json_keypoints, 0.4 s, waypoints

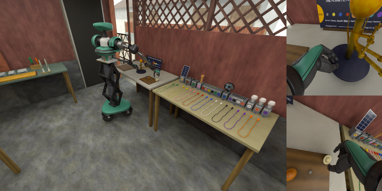R 310 -688 883, 7 6 -100, 82 -58 2, 34, tips 15 13 125, 16 80 126, 6 43 74, -10 40 66, -22 39 60. L 454 -198 841, 13 -52 -85, -97 -26 0, 6, tips 15 -36 124, 24 -57 125, 6 -57 125, -10 -41 66, -22 -39 60. Base. Camera -1255 -1617 1659, 68 51 -53, 60 -80 -1
{"right": {"points": [301.1, -695.7, 1002.3, 288.0, -672.7, 882.2, 331.9, -703.8, 883.5], "thumb": [15.2, 12.9, 124.6], "index": [15.5, 80.0, 125.6], "middle": [6.4, 43.4, 74.3], "ring": [-9.8, 40.3, 65.8], "little": [-21.7, 39.3, 60.0]}, "left": {"points": [437.9, -135.9, 941.9, 441.5, -201.3, 840.5, 466.8, -194.6, 840.5], "thumb": [14.8, -36.2, 124.3], "index": [23.8, -57.3, 125.4], "middle": [6.3, -57.4, 125.3], "ring": [-9.8, -40.7, 66.2], "little": [-21.6, -39.2, 59.6]}, "base": [0.0, 0.0, 0.000]}

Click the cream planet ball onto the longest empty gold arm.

{"right": {"points": [276.5, -706.6, 987.5, 287.9, -671.1, 870.3, 322.1, -712.2, 873.4], "thumb": [15.3, 12.7, 124.6], "index": [15.5, 80.2, 125.6], "middle": [6.3, 43.6, 74.8], "ring": [-10.6, 40.4, 65.9], "little": [-21.5, 39.3, 60.1]}, "left": {"points": [438.5, -134.3, 930.1, 437.7, -199.8, 828.3, 469.0, -191.4, 827.8], "thumb": [15.3, -36.1, 125.0], "index": [24.1, -57.0, 126.0], "middle": [6.3, -70.4, 131.2], "ring": [-9.8, -40.7, 66.3], "little": [-21.2, -39.2, 60.1]}, "base": [0.1, 0.1, 0.000]}
